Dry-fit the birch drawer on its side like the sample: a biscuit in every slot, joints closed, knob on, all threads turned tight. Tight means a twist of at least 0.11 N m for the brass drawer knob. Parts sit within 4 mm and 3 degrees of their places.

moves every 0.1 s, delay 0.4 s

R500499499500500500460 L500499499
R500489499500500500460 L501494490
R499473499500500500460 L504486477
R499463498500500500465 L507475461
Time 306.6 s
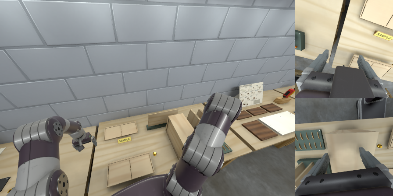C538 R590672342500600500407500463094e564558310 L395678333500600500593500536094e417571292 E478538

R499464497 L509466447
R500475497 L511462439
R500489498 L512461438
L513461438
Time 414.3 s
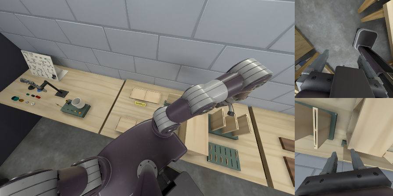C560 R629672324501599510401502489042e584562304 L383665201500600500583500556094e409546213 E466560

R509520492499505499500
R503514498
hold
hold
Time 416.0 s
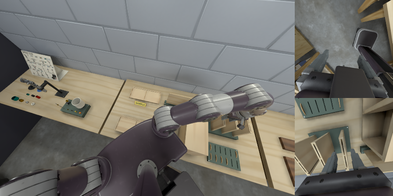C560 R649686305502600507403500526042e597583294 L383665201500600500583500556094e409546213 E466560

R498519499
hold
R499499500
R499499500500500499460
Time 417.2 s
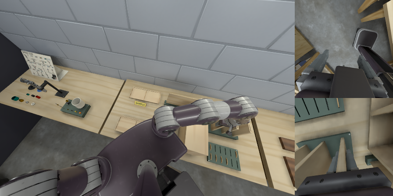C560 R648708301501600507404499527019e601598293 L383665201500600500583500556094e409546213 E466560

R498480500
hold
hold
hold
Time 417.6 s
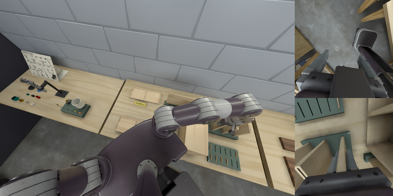C560 R648700301501600507404500527019e599591293 L383665201500600500583500556094e409546213 E466560

R498485506502502489500
R495469511504503480500
R488451517506505477500
R479441521507507481500
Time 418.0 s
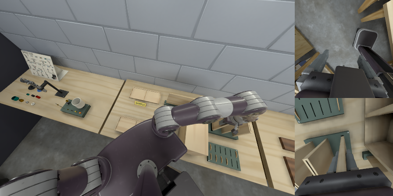C560 R648695301501600507404499527019e598587293 L383665201500600500583500556094e409546213 E466560

R471438524506508488500
R464442527506508496500
R458447530507507500500
R455451532507507502500
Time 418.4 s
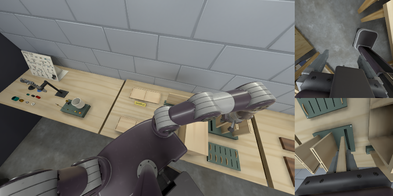C560 R646685305524596511407520532019e590572294 L383665201500600500583500556094e408546213 E466560

R449456533507506504500
R444462533507505505500
R439469534506503506500
R436476534504501507500
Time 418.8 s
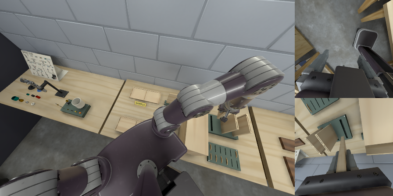C560 R633661315537592515415527545019e572550297 L383665201500600500583500556094e409546213 E466560

R433483534503499508500
R431489534503497508500
R430496533502494508500
R430501532500492508500
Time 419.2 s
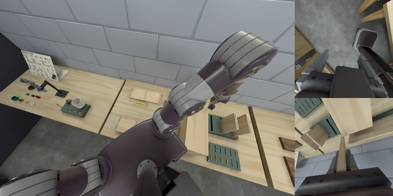C560 R610645328533592520417518553019e552536298 L383665201500600500583500556094e409546213 E466560

R429506531499491508500e481503505 Le499500500
R429509530499490507500e484505509
R429513529499489507500
R430515528498489506500
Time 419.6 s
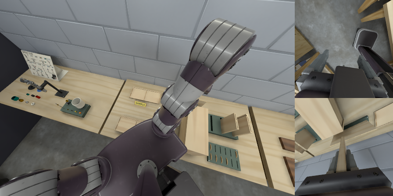C560 R583640342523594524414509550019e537531298 L384665201500600500583500556094e410546213 E466560

R431519527497489505500
R432521526497490505500
R432524526497491504500
R433525525497492503500
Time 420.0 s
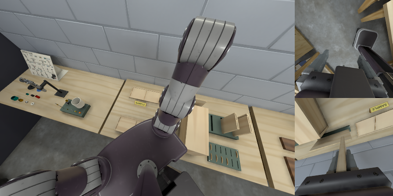C560 R554643354511596524408502538019e531532302 L384664201500600500583500556094e410545213 E466560

R434527524497493503500
R435529523497495503500
R436531523497497502500
R437532523498498501500
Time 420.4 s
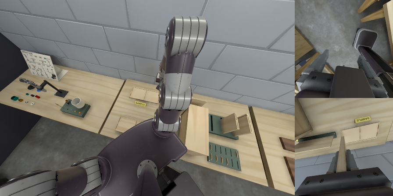C560 R526653364503598519403498525019e523536316 L384664201500600500583500556094e410545213 E466560

R438533522498499501500
R438534522498501500500
R439536522498502500500
R442537521499503500500
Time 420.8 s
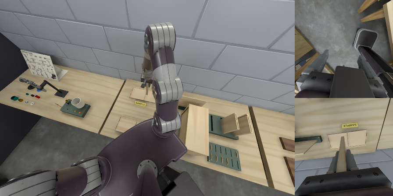C560 R499665374499599513402497518019e509548331 L384664201500600500583500556094e410545213 E466560

R450538518499503500500
R460537514500503500500
R476534509
R489528505501501500500
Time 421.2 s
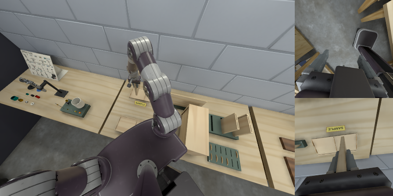C560 R474680382501600508402499519019e492565342 L384664201500600500583500556094e410545213 E466560

R498516502
hold
hold
R501499500
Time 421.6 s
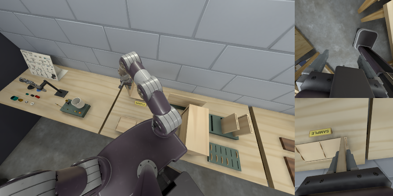C560 R457698388501600506403500523019e481587346 L384665200500600500583500556094e411545212 E466560

hold
hold
hold
hold
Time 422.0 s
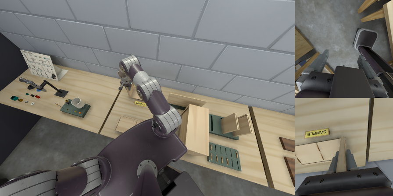C560 R456700388501600506403500523019e480589347 L384665201500600500583500556094e410545213 E466560

hold
hold
R502498499
R503498499
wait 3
R499497507501501500500
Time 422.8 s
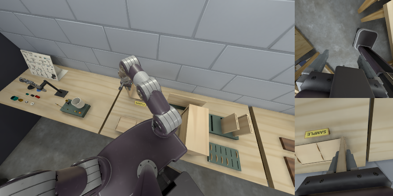C560 R456701388502600506403500523019e480589347 L384665201500600500583500556094e410545213 E466560

R497495512501502500500
R498497510
R500500504
hold
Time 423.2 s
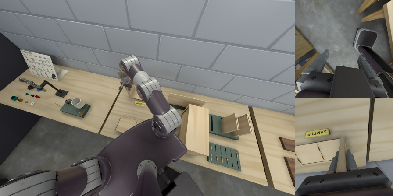C560 R456701388502600506403500523019e480589347 L384665201500600500583500556094e410545213 E466560

R501499499
hold
hold
R501500500
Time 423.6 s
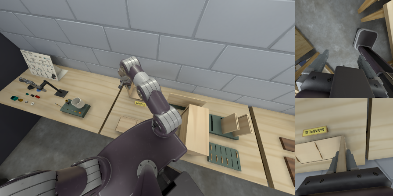C560 R455700392502600507403500525019e480591348 L384665201500600500583500556094e410545212 E466560

R501502500
R501503500
R501503500
R501502500
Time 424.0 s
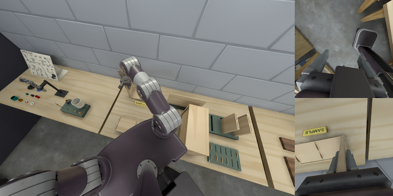C560 R455701392502600507403500525019e480591348 L384665201500600500583500556094e410545213 E466560

R501502500
hold
hold
hold
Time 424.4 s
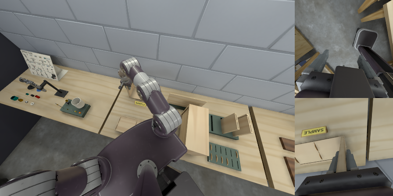C560 R455703392502600507403500525019e480593348 L384665201500600500583500556094e410545213 E466560

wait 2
R501502500
R501505500
R502507500
R502508500
R502510500499500501500
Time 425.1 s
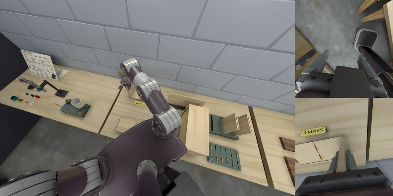C560 R455703392502600507403500525019e480593348 L384665201500600500583500556094e410545213 E466560

R502511500
R502511499498500501500
R502512499
R501513499498500500500
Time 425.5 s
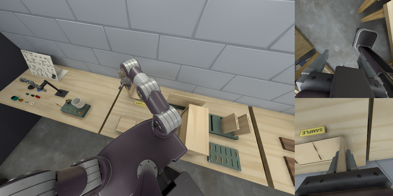C560 R455704393502600508403500525019e480595349 L384665201500600500583500556094e410545213 E466560

R502514499
R502514498498500501500
hold
hold
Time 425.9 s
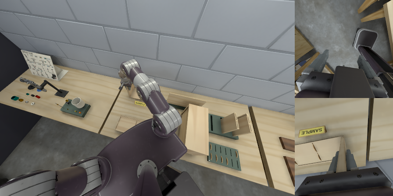C560 R455705394501600507403500525019e479597350 L384665201500600500583500556094e410545214 E466560

hold
R502508498
R502503498498500501523
R502501498
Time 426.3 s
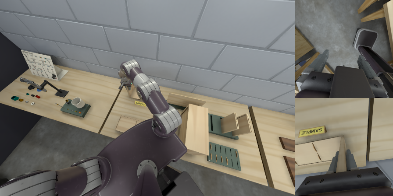C560 R455705394502600507403500525019e479597350 L384665201500600500583500556094e410545214 E466560

hold
hold
R502497499
R502483499
R501466499
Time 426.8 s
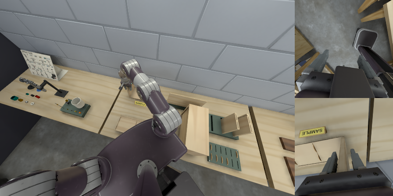C560 R455705392501600506403500525042e480596349 L384664201500600500583500556094e410545213 E466560

R501449500
R502441499
R508447497499499500500
R515460495499497499500
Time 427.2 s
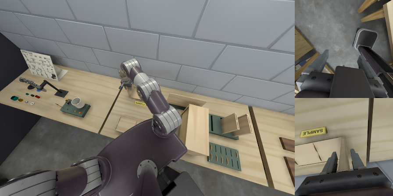C560 R455703392501600505403500525042e481594349 L384664201500600500583500556094e410545213 E466560

R530475491499493499500
R545486486499490499500
R559491481499487499500
R568491478499485499500
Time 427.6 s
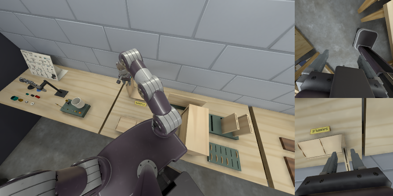C560 R457680392500600505403499524042e485574344 L384665201500600500583500556094e410545213 E466560

R572491476498484499500
R572491476498483499500
R571492477498483499500e540478493
R571492477499484499500e541481492
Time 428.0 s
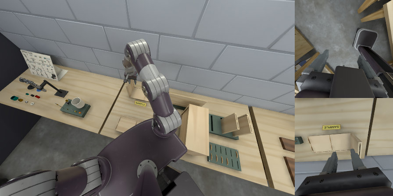C560 R473674386500600505401500511042e494564342 L384665201500600500583500556094e410545213 E466560

R571492477499484499500e541484490
R571492476499484498500e541486489 Le503502502
R571492476498484498500e541488487
R571492477498484499500
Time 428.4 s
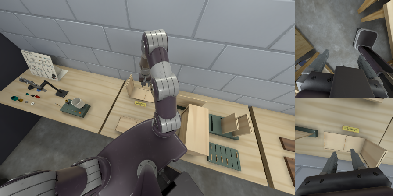C560 R505671376499600503401500484042e514552338 L384665201500600500583500556094e409545213 E466560

R569492477498484499500
R565492478499485498500
R552494483499488498500
R537495488499491499500
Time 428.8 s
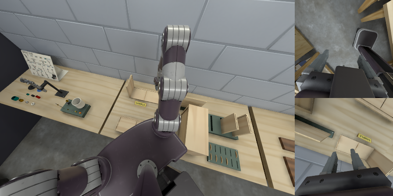C560 R530668368499600502406500465042e528548334 L384666201500600500583500556094e410546213 E466560

R519497494
R507499498
hold
R500500501500500499500
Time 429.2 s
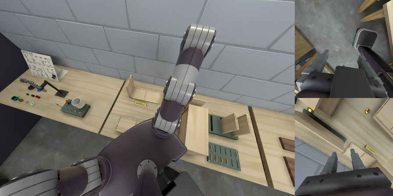C560 R555665359499600500415499447042e542546328 L384665201500600500583500556094e410546213 E466560

hold
hold
R500499499
hold
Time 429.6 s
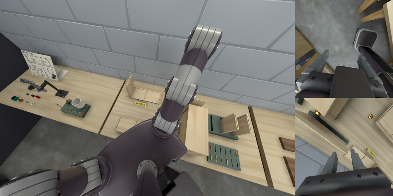C560 R561665357499600500418499443042e545546326 L384665201500600500583500556094e410546213 E466560

B498497497
B491488490
B481476480
B471465471
B465457464
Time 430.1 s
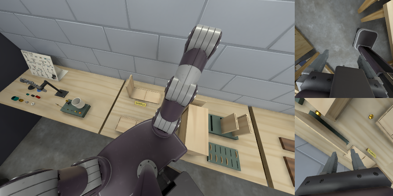C560 R560665357500600500418500443042e544546326 L384665201500600500583500556094e410546213 E466560

B464455463
B467458465
B473467471
B482478480
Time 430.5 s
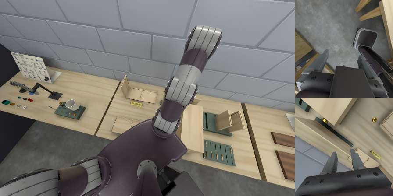C560 R562664357500600500418500443042e548546326 L385666201501600500583499556094e414546213 E466560

B492490491
hold
hold
hold
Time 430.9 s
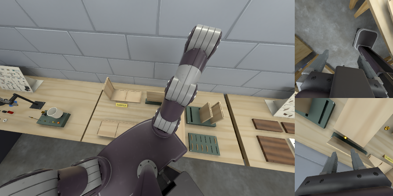C560 R559665357499600500418499443042e541546326 L382664201499600500583500556094e407546213 E466560

hold
hold
hold
hold
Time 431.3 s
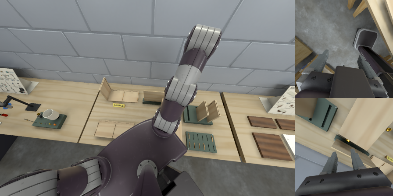C560 R561664357500600500418500443042e545546326 L384666201500600500583500556094e411546213 E466560

hold
R514501495500503500500
R532503489501507500500
R550506482501512500500
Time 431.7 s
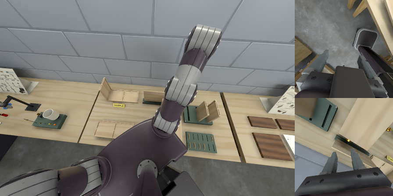C560 R560665357499600500418499443042e544546326 L383665201500600500583500556094e409546213 E466560

R561507478501514500500
R567507476501515499500
R569507476502516499500
R569507476502516499500
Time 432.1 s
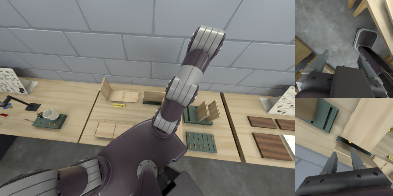C560 R567665355499600500415500447042e549547325 L384665201500600500583500556094e410546213 E466560

R569507475501516499500
R568507475501516499500
R569507475501517499500
R568507476501516499500
